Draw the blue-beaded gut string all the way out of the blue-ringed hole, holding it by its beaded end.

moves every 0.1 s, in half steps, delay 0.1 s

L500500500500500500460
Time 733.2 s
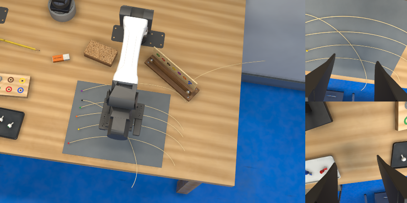C570 R354815374501600502599500487075 L501817354500600502599500487075

L512506505504502494460
L530514514510504484460
L555524529518508473480
L581534542527512460500
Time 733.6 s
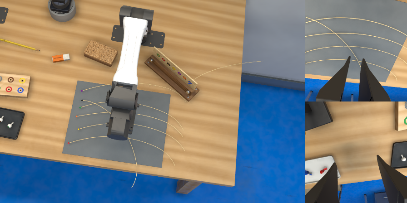C570 R354815374501600502599500487075 L504818355505600504599495485020

L605534553534516452500
L620530561540520446500
L628518563544526444500
L629510565546530445500
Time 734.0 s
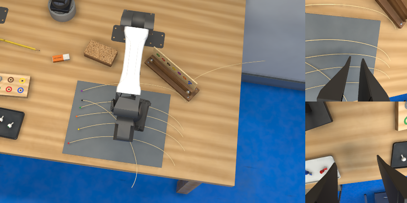C570 R354815374501600502599500487075 L521823364534592521592472473020

L624500563548530449500
L615494559547530456500
L594492549542524463500
L569494539534520474500
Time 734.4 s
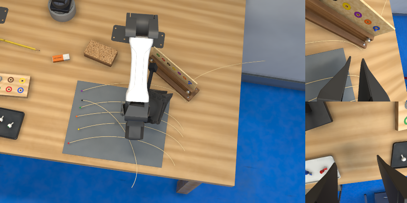C570 R354815374501600502599500487075 L542823374563570534574458448020

L544496525522514482500
L522498513
hold
L504502503502500499500
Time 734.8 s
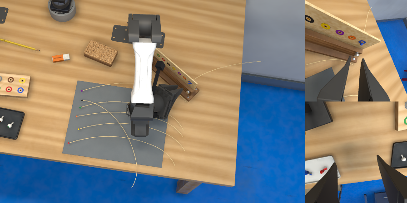C570 R354815374501600502599500487075 L549822378572559536566457438020

hold
L513502504
L530506510502498499500
L539506516501496497500
L541504520
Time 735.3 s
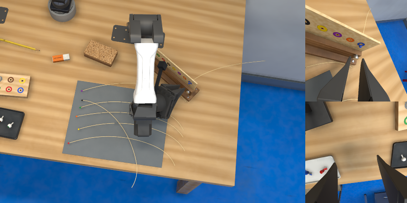C570 R354815374501600502599500487075 L552823379572558538566458438020

L532502520499498498500
L524500517
L515500512
L511500508
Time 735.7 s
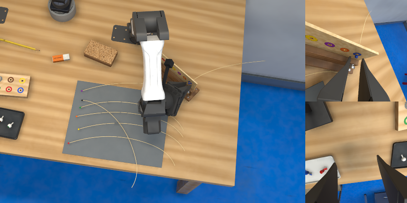C570 R354815374501600502599500487075 L557823382572557539567457439020

hold
L504498503
L504498503
hold
L504498503499500498485
hold
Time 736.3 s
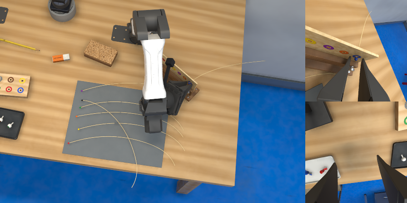C570 R354815374501600502599500487075 L557824383572558539567457439020

hold
hold
hold
L505498502502500499497
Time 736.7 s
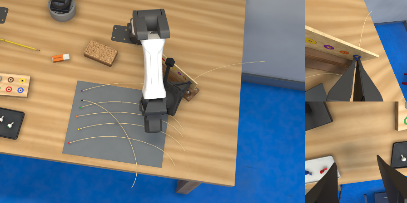C570 R354815374501600502599500487075 L557824383572558538567457439004

hold
hold
L498498496500500500506
L489498487501502502500
L472498476498506505500
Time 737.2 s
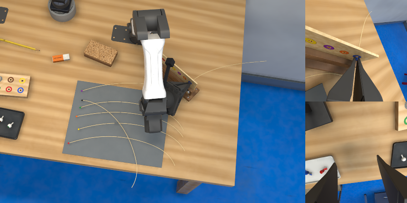C570 R354815374501600502599500487075 L557823382572558538567457439004

L453498465496512511500
L427500456496518518500
L403502455496522524500
L387500458496526527500
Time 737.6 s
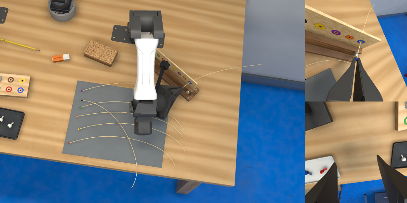C570 R354815374501600502599500487075 L548823377570564532565461435004

L377500464494526528500
L370498469494526528500
L367498471492526529500
L364496474491528527500
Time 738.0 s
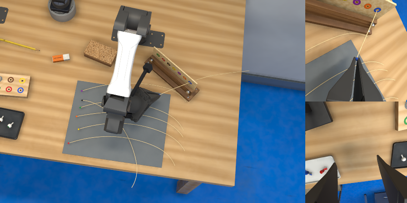C570 R354815374501600502599500487075 L527824370563575520560469426004

L363496477491528527500
L362496480492528529500
L361498482492526529500
L360500485494526528500
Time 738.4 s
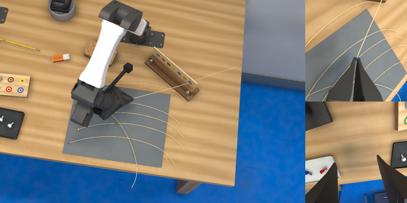C570 R354815374501600502599500487075 L505823367552585506551475418004

L360504490496526527500
L359504490495526530500
L360502492495526530500
L357500491493526530500
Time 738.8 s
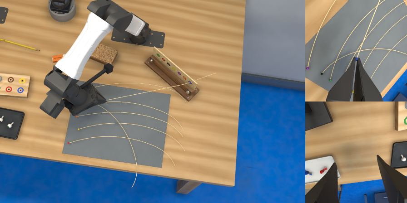C570 R354815374501600502599500487075 L482824365538592497542480412004

L357504491493528530500
L361524491493528530500
L371546489493528530500
L399570486492526529500
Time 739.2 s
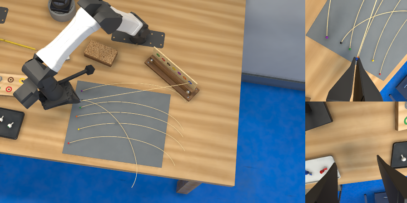C570 R354815374501600502599500487075 L460825364522597489531482406004

L427582483493522526500
L461580488495518521500
L483570493498514514500
L491552500
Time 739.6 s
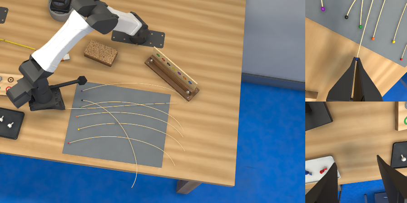C570 R354815374501600502599500487075 L449838361506598483522482404004

L496532500
hold
L499512498
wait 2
L497504499498502501525
L499494498
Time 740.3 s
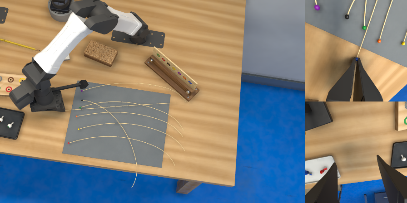C570 R354815374501600502599500487075 L448842361504598483520483404004

L502474499501500502500
L499450507
L496410504
L495382498
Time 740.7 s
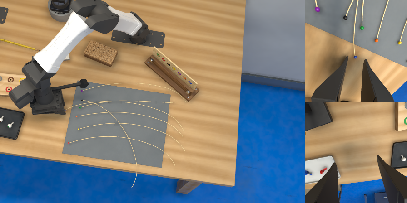C570 R354815374501600502599500487075 L448839362505598483519483403029

L495378498
L498398501
L500434504
L498462505
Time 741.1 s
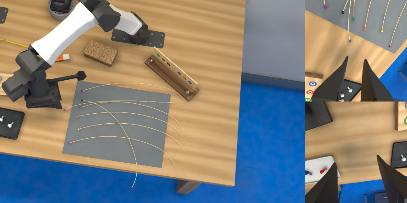C570 R354815374501600502599500487075 L448821361504598483519482403029

hold
hold
hold
hold
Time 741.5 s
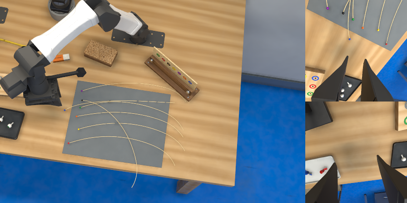C570 R354815374501600502599500487075 L448817361504598483519482403029

hold
hold
hold
hold
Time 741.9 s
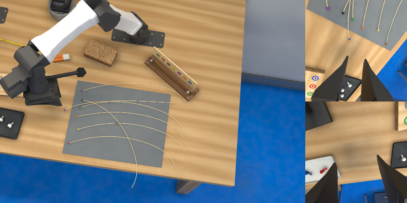C570 R354815374501600502599500487075 L448817361504598483519482403029

hold
hold
hold
hold
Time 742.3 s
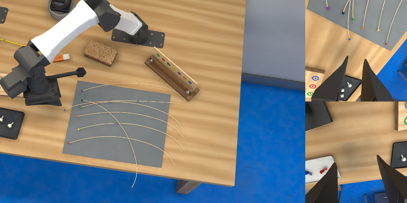C570 R354815374501600502599500487075 L448817361504598483519482403029

done
